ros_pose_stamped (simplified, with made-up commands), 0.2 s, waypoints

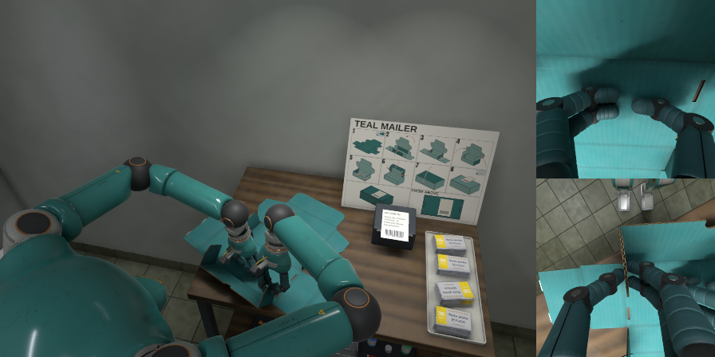R 424 -99 859, -20 1 -98, -1 100 1, 0, tips 0 -8 146, 12 7 147, -12 8 147. L 464 36 799, 5 -1 -100, -1 100 -1, 12, tips 0 15 126, 12 -14 127, -12 -15 128. Base. Camera -24 -545 1791, 55 52 -65, 66 -75 -6
right_pose: {position: {x: 0.4243, y: -0.0985, z: 0.8594}, orientation: {x: 0.005, y: -0.995, z: -0.003, w: 0.100}}
right_gripper: {position: 0.0000}
right_thumb: {thumb_x: 0.0000, thumb_y: -0.0084, thumb_z: 0.1457}
right_index: {index_x: 0.0115, index_y: 0.0071, index_z: 0.1471}
right_middle: {middle_x: -0.0115, middle_y: 0.0081, middle_z: 0.1470}
left_pose: {position: {x: 0.4641, y: 0.0360, z: 0.7990}, orientation: {x: -0.007, y: 1.000, z: -0.005, w: 0.024}}
left_gripper: {position: 0.0124}
left_thumb: {thumb_x: 0.0000, thumb_y: 0.0151, thumb_z: 0.1262}
left_index: {index_x: 0.0115, index_y: -0.0143, index_z: 0.1271}
left_middle: {middle_x: -0.0115, middle_y: -0.0145, middle_z: 0.1281}
base: {forward: 0.0000, left: 0.0000, turn_left: 0.000}

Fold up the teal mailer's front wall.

right_pose: {position: {x: 0.4251, y: -0.0983, z: 0.8596}, orientation: {x: 0.005, y: -0.995, z: -0.003, w: 0.101}}
right_gripper: {position: 0.0026}
right_thumb: {thumb_x: 0.0000, thumb_y: -0.0109, thumb_z: 0.1451}
right_index: {index_x: 0.0115, index_y: 0.0096, index_z: 0.1466}
right_middle: {middle_x: -0.0115, middle_y: 0.0106, middle_z: 0.1465}
left_pose: {position: {x: 0.4622, y: 0.0385, z: 0.7906}, orientation: {x: -0.006, y: 1.000, z: -0.001, w: 0.022}}
left_gripper: {position: 0.0189}
left_thumb: {thumb_x: 0.0000, thumb_y: 0.0188, thumb_z: 0.1291}
left_index: {index_x: 0.0115, index_y: -0.0171, index_z: 0.1306}
left_middle: {middle_x: -0.0115, middle_y: -0.0170, middle_z: 0.1306}
base: {forward: 0.0000, left: -0.0001, turn_left: 0.000}
